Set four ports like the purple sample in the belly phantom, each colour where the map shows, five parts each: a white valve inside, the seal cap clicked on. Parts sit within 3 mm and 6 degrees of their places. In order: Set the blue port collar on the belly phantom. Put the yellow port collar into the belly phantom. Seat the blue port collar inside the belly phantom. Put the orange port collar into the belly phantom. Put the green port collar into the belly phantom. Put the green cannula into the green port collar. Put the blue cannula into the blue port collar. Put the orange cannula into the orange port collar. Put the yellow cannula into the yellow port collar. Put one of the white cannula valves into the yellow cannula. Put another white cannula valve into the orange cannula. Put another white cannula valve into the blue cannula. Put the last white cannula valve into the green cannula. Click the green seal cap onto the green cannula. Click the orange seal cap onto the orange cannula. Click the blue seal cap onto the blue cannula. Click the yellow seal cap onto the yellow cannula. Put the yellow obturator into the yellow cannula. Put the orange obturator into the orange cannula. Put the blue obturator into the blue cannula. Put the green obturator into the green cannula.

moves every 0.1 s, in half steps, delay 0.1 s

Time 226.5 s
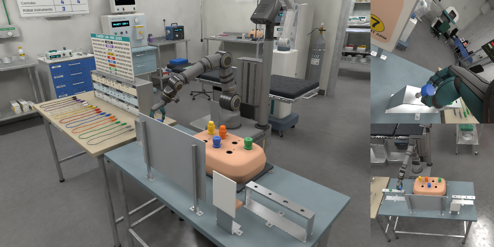C524 R457638579500600500402500478023t513519604i520555605m505555605e547573627

R503362500
R511382495500498500500t501516496i499493498m500492498
R541414481500494500500
R576444464500488500500m500492497
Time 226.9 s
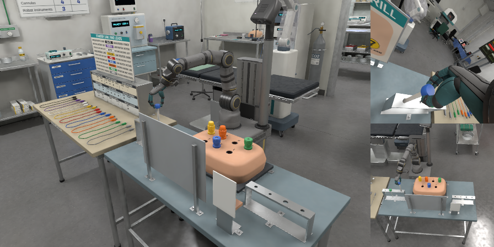C524 R458617579500600500402500478023t513519605i520555606m505555606e549573629

R609466449500482500500i499493498
R628478440500476500500
R636482436500472500500
R639484436500470500500t501518496i499492498m499491497
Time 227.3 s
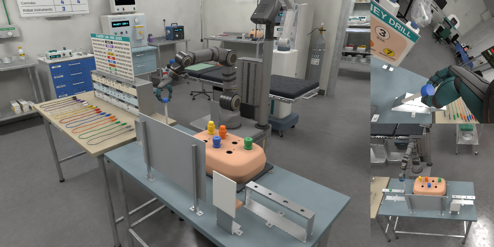C524 R471610572500600500404500471023t513519605i520555605m506555606e555572633

R641484437501468498500
R642484435501468498500
R642484435501468498500t501517495
R640484434501470498500
